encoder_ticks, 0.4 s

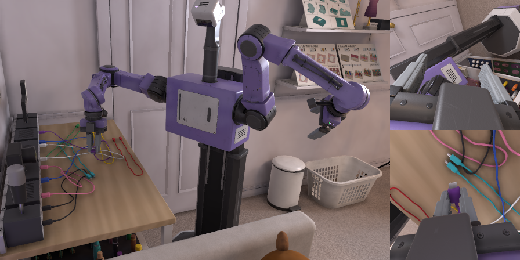R joints 136 84 44 130 -60 -94 38, 407 -302 104, 12 9 -99, 56 -83 -1, 20. L joints 157 -5 -90 124 30 -118 63, 34 437 304, -48 -57 -67, 69 24 -69, 94. Torso joints 687. Base. Camera 1177 722 675, -77 -53 -36, -59 81 5
3593,2999,2552,3525,1370,980,2483,20,3830,1986,1027,3462,2394,700,2763,94,687,0,0,2048

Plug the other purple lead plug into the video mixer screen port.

3619,3227,2593,3454,1362,767,2585,0,3830,1985,1027,3463,2393,701,2763,94,687,0,0,2048
